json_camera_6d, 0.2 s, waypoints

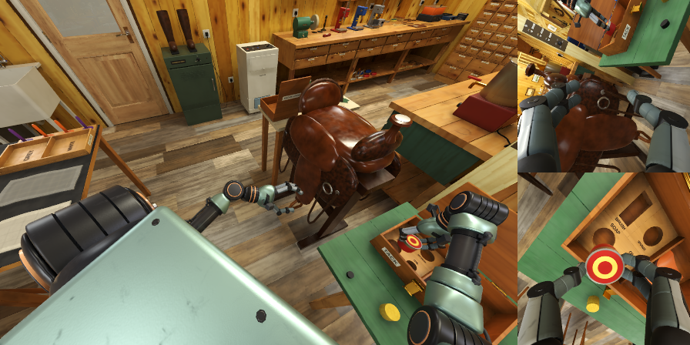R 540 241 605, 1 64 76, 96 21 -19, 45, tips 0 -31 144, 12 32 146, -12 31 146. L 135 106 653, 96 17 24, -25 90 35, 67, tips 0 43 145, 12 -42 147, -12 -41 147. Base. Camera 756, 0 -64 -77
{"right": {"position": [0.540, 0.241, 0.605], "rotation": [0.282, -0.736, 0.616, 0.959, 0.207, -0.192], "gripper": 0.045, "thumb": [0.000, -0.031, 0.144], "index": [0.012, 0.032, 0.146], "middle": [-0.012, 0.031, 0.146]}, "left": {"position": [0.135, 0.106, 0.653], "rotation": [0.153, 0.398, -0.904, -0.250, 0.901, 0.355], "gripper": 0.067, "thumb": [0.000, 0.043, 0.145], "index": [0.012, -0.042, 0.147], "middle": [-0.012, -0.041, 0.147]}, "base": [0.000, 0.000, 0.000]}

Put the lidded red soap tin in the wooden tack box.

{"right": {"position": [0.547, 0.236, 0.623], "rotation": [0.282, -0.736, 0.616, 0.959, 0.207, -0.192], "gripper": 0.031, "thumb": [0.000, -0.001, 0.133], "index": [0.012, 0.005, 0.138], "middle": [-0.012, 0.006, 0.138]}, "left": {"position": [0.135, 0.107, 0.653], "rotation": [0.139, 0.394, -0.909, -0.250, 0.902, 0.353], "gripper": 0.068, "thumb": [0.000, 0.042, 0.145], "index": [0.012, -0.041, 0.147], "middle": [-0.012, -0.041, 0.147]}, "base": [0.000, 0.000, 0.000]}
